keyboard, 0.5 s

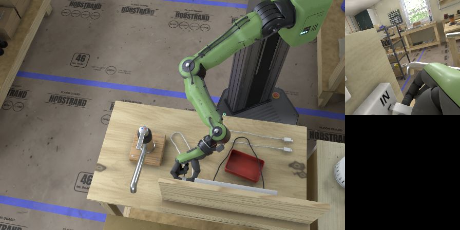R -11 1259 412, -17 57 -80, -98 -12 13, 5, tips 18 32 107, 18 59 108, 6 46 63, -11 43 55. Base. Camera 1393, -3 88 48, 100 4 0

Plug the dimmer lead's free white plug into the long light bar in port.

> d1 r7 s1 k1 e1 x5 thumb 1 4 -2 index 1 -3 -2
